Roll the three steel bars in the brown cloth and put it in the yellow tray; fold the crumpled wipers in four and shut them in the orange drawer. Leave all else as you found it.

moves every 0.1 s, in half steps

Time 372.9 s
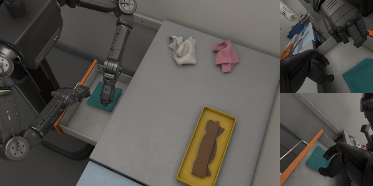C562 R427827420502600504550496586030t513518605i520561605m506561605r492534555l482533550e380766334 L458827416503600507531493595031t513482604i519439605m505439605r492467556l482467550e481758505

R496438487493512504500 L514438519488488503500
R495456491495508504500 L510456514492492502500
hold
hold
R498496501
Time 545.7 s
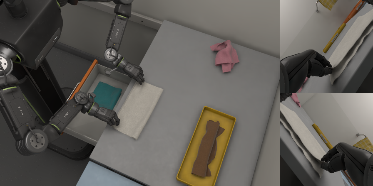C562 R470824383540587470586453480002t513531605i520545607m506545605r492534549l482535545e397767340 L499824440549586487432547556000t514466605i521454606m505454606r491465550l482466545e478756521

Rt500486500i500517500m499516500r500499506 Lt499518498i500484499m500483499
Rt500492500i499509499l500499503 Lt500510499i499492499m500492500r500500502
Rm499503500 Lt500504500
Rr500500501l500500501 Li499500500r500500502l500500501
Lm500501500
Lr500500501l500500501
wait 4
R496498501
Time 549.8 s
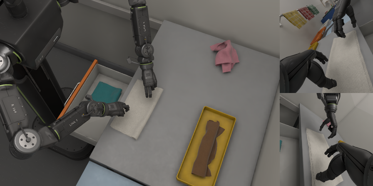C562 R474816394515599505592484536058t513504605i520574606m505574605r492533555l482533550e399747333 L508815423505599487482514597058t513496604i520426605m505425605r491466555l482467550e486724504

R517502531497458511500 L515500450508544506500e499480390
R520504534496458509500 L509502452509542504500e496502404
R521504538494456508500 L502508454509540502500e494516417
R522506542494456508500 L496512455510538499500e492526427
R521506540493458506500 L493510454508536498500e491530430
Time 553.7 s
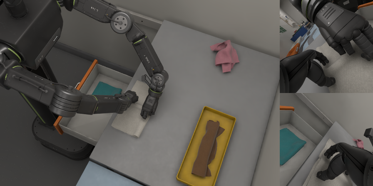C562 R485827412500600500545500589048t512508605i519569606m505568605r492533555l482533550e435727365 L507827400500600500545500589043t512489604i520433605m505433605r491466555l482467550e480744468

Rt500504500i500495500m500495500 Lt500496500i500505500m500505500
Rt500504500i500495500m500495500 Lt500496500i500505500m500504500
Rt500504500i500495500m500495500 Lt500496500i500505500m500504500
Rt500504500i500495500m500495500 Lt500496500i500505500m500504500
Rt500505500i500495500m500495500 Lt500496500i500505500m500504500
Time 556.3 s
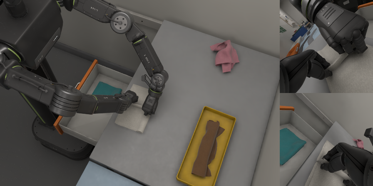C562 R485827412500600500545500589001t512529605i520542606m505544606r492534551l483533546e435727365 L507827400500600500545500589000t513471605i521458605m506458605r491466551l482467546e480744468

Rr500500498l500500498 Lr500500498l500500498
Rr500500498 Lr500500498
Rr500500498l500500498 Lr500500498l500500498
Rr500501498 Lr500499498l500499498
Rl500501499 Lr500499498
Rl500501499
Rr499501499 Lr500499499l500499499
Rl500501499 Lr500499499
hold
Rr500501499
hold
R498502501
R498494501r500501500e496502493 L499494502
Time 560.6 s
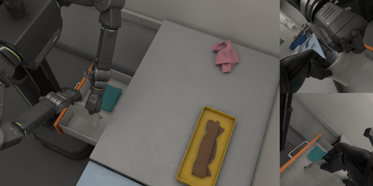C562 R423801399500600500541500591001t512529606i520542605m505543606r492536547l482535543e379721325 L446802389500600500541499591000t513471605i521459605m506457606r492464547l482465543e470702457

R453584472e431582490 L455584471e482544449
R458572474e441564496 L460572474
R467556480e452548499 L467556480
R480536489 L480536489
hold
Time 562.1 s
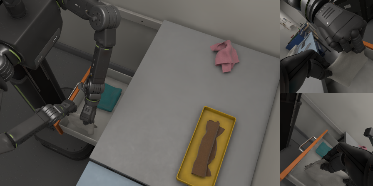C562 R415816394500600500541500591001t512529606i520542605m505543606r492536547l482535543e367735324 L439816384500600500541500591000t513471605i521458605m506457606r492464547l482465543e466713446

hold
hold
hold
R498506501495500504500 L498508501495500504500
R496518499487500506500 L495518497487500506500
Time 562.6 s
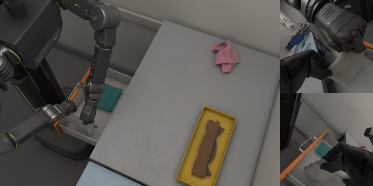C562 R415816394499600500541501591001t512529606i520542605m505543606r492536547l482535543e367735324 L439816384500600500541500591000t513471605i521458605m506457606r492464547l482465543e466713446

R495534495478500510500e530526504 L494534493476500511500
R493546491468500513500e537540506 L493544491467500515500e561628570
R495554491463500516500e540556510 L493554491461500517500e565666592
R496556493461500517500e530580517 L496558495461500517500
R502554506464500514500e519600524 L502558508467500515500
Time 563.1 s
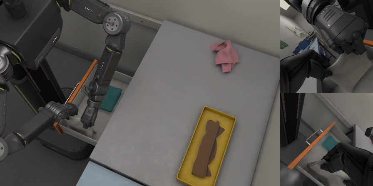C562 R414824392491598483540519590001t512528606i520542605m505543606r492536547l482535543e374743325 L437823381492598483541519589000t512471605i521459605m506457606r492464547l482465543e476736458

R505550519472500510500e509612533 L510556522472498512500
R511546532481500507500e509610539 L516550535479498508500
R516542543488500503500e510602543 L519548545
R518540549e509590541 L522542550
R520538550501500498500e507576540 L520540550502500499500
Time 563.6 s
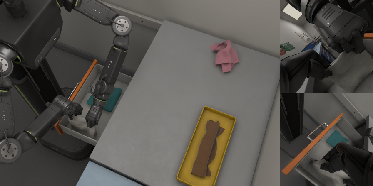C562 R417834396485593468538536585001t512528606i520541605m504543606r492536547l482535543e376763332 L440834386486594468539535585000t512471605i521459605m506457606r492464547l482465543e478760476

R518536551507500496500e504566538 L520536550505500496500
R520534550509500495500e500560537 L520534550509500495500
R520536550511500495500e496558538 L520534550509500495500
R520536550510500493500e492558540 L520536549511500495500
R518540549512500492500e486554541 L519540547513500494500
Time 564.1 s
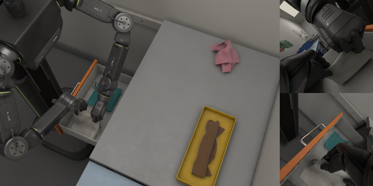C562 R420841405486595472539531587001t512528606i520541605m504543606r492536547l482535543e376775339 L444841395488595472539531587000t512471605i521459605m506457606r492464547l482465543e478762483

R517542545514500492500e482552540 L519542545515500494500
R516544543516500491500e480548541 L518544543515500494500
R516546541516500491500e478548541 L518546541515500494500
R516546541514500492500e479546543 L517546539515500494500
R515546539514500492500e486540541 L517546539513500494500
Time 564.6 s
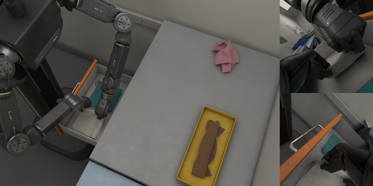C562 R424850414491598482540520589001t512528606i520541605m504543606r492536547l482535543e373785348 L448850404491598482540520589000t512471605i521459605m506457606r492464547l482465543e479762484

R513540534510500493500 L513538534511500495500
R510532528509498493500 L511532526509500495500
L506520515
R503508510 L502510508
R501502504
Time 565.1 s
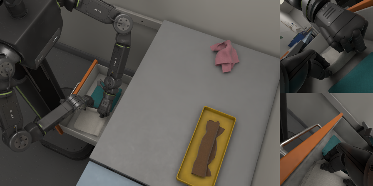C562 R427856419494599487540514590001t512528606i520541605m504543606r492536547l482535543e372790352 L450856409494599487541514590000t512471605i521458605m506457606r492464547l482465543e478763483

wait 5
R500500500
hold
hold
R498498501
hold
hold
R498500501
Rt502514495i499495498m500495497 Lt501486495i498505498m499505497
Rt501505498i500505501m501504499r500500502l500500502 Lt501496498i500495500m499496499r500500502l501501502
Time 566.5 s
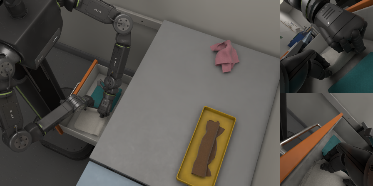C562 R427856419494599487540514590001t512528605i520541605m505543606r492536547l482535543e372789352 L450857409494599487541514590001t512471605i521459605m506457605r492464547l482465543e478763483

Rt501494499i500515501m501514500r500498504l501498506 Lt500507499i500485501m500486500r500502507l500501504
Rt501490499i501519500m501517499r500498507 Lt500511499i500482501m500483500r500501505l500501504
Rt500488499i500518499m500515499l500499503 Lt500513500i500483499m500485500r500501503l500501503
Rt500493500i500510499m500507500r500499504l500500502 Lt500508500i499491498m500493500r500500502
Ri499503499r500500502 Lt500503500i499496499l500500501
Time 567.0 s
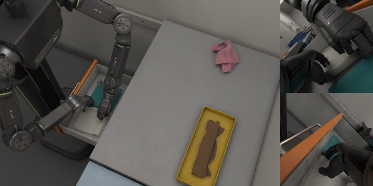C562 R427856419494599487540514590030t513518604i520561606m505561605r492534554l482533548e372789352 L450857409494599487541514590030t512482604i521440606m505439605r492466553l482467547e478763483

Ri499500500 Ll500500501
Ri500499500r500500501l500500501 Lr500500502l500500501
Ll500500501
Ll500500501
hold
Ll501500501
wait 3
R499498502 L501498504
R502496506 L502496508
R503494512502500499500 L503494512501500498500
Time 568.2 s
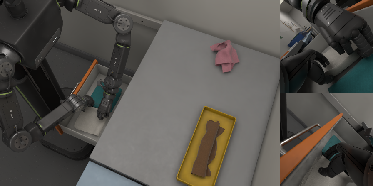C562 R427856419494599487540514590030t513518605i520560605m505561605r492534556l482533550e372790352 L450856409494599487541514590031t512483604i520439605m506439605r492466556l482467550e478763484

R507492519 L505492517
R508488523504500499500 L508488523503500497500
R509484526503500497500 L509484526504500499500
R510478528505500496500 L512478530506500498500
R511474532 L512474530506500498500
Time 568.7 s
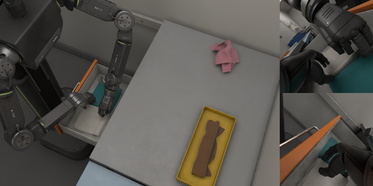C562 R429854423495599489540512591030t513518605i520560605m505561605r492534556l482533550e373791354 L452854413495599489541512590031t512483604i520439605m506439605r492466556l482467550e480758485

R512466530506500498500e500510516 L512466528506500498500
R511454526508500498500e496510514 L511454524508500498500
R509440518511500495500e492502502 L509438518509500495500
R506426513513500494500e497494488 L508424512513500494500
R508414506513500494500e503486481 L510414506513500494500
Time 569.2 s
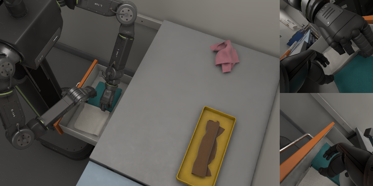C562 R431845428497600495541506591030t513518605i520560605m505561605r492534556l482533550e373792356 L454845418498600494541506591031t512483604i520439605m506439605r492466556l482467550e484744482

R510410499511502495500e508482477 L516410498511500495500
R515410494e516480477 L528408490510502497500
R518410489 L540410481506502498500
R523412485 L551410473
R524412481 L555412468
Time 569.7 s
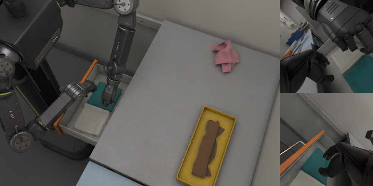C562 R434829427500600500541500591030t513518605i520560605m506561605r492534556l482533550e376788351 L459829416500600500542500591031t512483604i520439605m506439605r492466556l482467550e485725479

R522420483 L551418467
R519432484 L543432474
R512452490 L530452481
L518472489
hold
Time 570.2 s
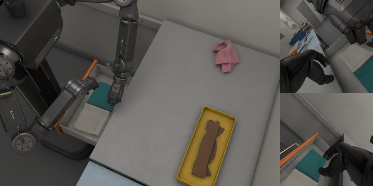C562 R438815424500600500541500591030t513518605i520560605m506561605r492534556l482533550e381785349 L469815410500600500542500591031t512483604i520439605m506439605r492466556l482467550e484717481

R500496500
hold
hold
L511492516501494504500t500495500i500505500m500504500
L525484530503490510500i500502500m500502500r500500499
L550472553503482518500t500498500r500501500
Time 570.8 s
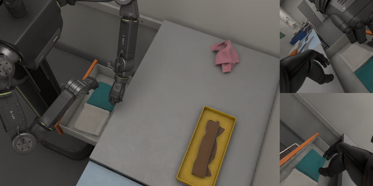C562 R438815424500600500541500591030t513518605i520560605m505561605r492534556l482533550e381785349 L470814412498600500540500592025t512479604i520442605m506442605r492466556l482467550e485717483

L567462571504476524500t500499500i500501500m500501500
L579458584506472528500t501495499i500504499m500504499r500500499l500500499e507510614
L584454587506470529500t500499500i500501500m500501500r500499500l500501500e501514616
L585454589507470531500t500494499i500502499m500503499r500499499l500500499e496526613
L585454589507468531500t500502501i500499501m500499501r500500501l500500501e491534608
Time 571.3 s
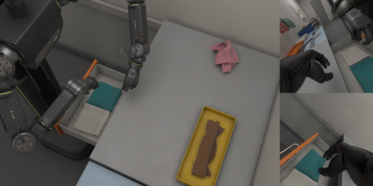C562 R438815424500600500541500591030t513518605i520560605m506561605r492534556l482533550e381785349 L484806426481598502523503597020t513476604i520443605m506444605r492466555l482467549e486718504

L585454590507468531500e487538597
L585456590507468531500e483536588
L581460590506468528500e483532573
L574468587503466524500e482524563
L562478580498462517500
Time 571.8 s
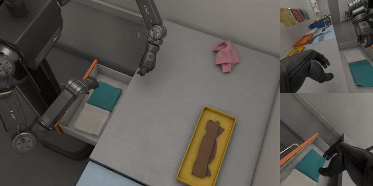C562 R438815424500600500541500591030t513518605i520560605m506561605r492534556l482533550e381785349 L501798443461592498500502600022t513478605i520443606m506443606r492466556l482467550e483725521

L551488573493458512500
L544492569490454507500
L539496566489452505500
L537498566488452503500
L535500565488452503500
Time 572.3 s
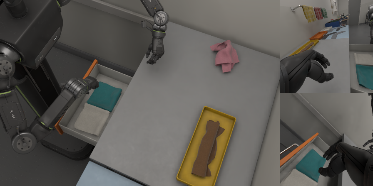C562 R438815424500600500541500591030t513518605i520560605m506561605r492534556l482533550e381785349 L509796455458589483474506596022t513478605i520443606m506443606r492466556l482467550e477727535

L535500565488452503500
L535500565488452503500
L535500565488452503500
L535500565487452504500
L535500565487452504500
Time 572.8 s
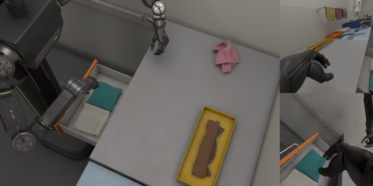C562 R438815424499600500541500591030t513518605i520560605m505561605r492534556l482533550e381785349 L517796467465586463444513582022t513478605i520443606m506443606r492466556l482467550e469730546

L535500565488450503500
L536500561488450501500
L536500556490452501500
L534502549489452499500
L530504541491452498500
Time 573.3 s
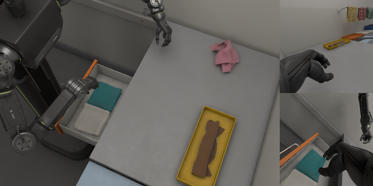C562 R438815424500600500541500591030t513518605i520560605m506561605r492534556l482533550e381785349 L525796479478581446420517558022t513478605i520443606m506443606r492466556l482467550e461732554

L528504534493450496500
L527504530495450495500
L528504527495450495500
L528504527495450495500
L528504527495450495500
